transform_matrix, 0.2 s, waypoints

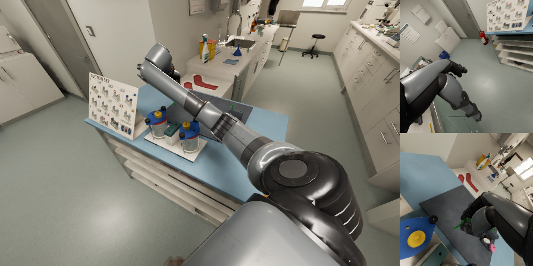R 715 -345 265, 0 -1 -100, 65 -76 0, 6, tips 17 34 123, 24 56 125, 6 57 124, -14 43 56. L 371 481 404, 0 0 -100, -100 0 0, 96, tips 17 13 122, 29 -106 123, 6 -107 125, -18 -107 121. Base. Head -38 45. Camera 114 -50 629, 56 -44 -71, -62 -79 0
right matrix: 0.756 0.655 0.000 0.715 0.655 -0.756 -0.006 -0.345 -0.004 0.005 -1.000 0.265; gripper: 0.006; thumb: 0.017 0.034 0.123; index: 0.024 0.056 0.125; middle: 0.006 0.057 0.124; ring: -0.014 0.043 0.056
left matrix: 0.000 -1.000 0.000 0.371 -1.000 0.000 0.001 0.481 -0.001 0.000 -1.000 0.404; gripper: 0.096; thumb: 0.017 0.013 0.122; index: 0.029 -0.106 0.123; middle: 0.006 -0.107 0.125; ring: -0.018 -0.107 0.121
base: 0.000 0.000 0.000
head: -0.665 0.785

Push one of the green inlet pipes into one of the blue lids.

right matrix: 0.767 0.641 0.008 0.737 0.641 -0.767 -0.003 -0.296 0.004 0.008 -1.000 0.268; gripper: 0.000; thumb: 0.020 0.059 0.113; index: 0.023 0.041 0.119; middle: 0.006 0.047 0.119; ring: -0.013 0.042 0.056
left matrix: 0.000 -1.000 0.000 0.371 -1.000 0.000 0.000 0.481 0.000 0.000 -1.000 0.404
head: -0.663 0.785
